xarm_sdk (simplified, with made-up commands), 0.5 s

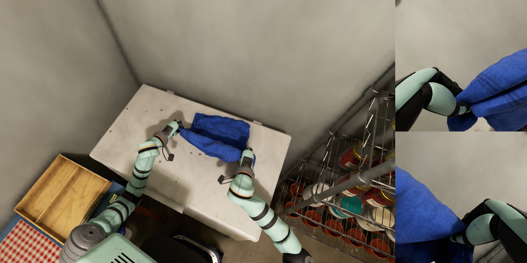R 608 -107 173, 55 4 -83, 83 6 56, 0, tips 13 32 106, 17 41 105, 7 41 106. L 611 198 177, 56 -6 -83, -82 10 -56, 0, tips 11 -30 105, 18 -41 105, 4 -42 106. Base. Camera 262 -120 966, 40 27 -88, 42 -90 -8
right.set_servo_cartesian([608.5, -107.0, 172.8, 146.3, 0.2, 94.1])
right.set_gripper_position(0)
right.move_thumb(12.9, 31.7, 105.7)
right.move_index(17.1, 41.4, 105.2)
right.move_middle(6.8, 41.4, 106.4)
left.set_servo_cartesian([610.6, 198.3, 176.8, -146.0, 0.2, -96.7])
left.set_gripper_position(0)
left.move_thumb(11.3, -30.0, 105.4)
left.move_index(17.9, -40.9, 105.1)
left.move_middle(4.4, -42.2, 106.3)
base.move(0.0, 0.0, 0.0)

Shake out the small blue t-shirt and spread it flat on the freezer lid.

right.set_servo_cartesian([608.1, -106.4, 173.8, 146.4, 0.1, 94.3])
right.move_thumb(15.4, 55.4, 96.1)
right.move_index(16.1, 27.9, 98.7)
right.move_middle(4.4, 32.3, 101.6)
left.set_servo_cartesian([609.9, 198.6, 176.6, -146.1, 0.1, -96.7])
left.set_gripper_position(4)
left.move_thumb(15.1, -55.0, 95.5)
left.move_index(16.2, -26.1, 98.5)
left.move_middle(4.2, -33.9, 101.9)
base.move(-0.1, -0.1, 0.0)
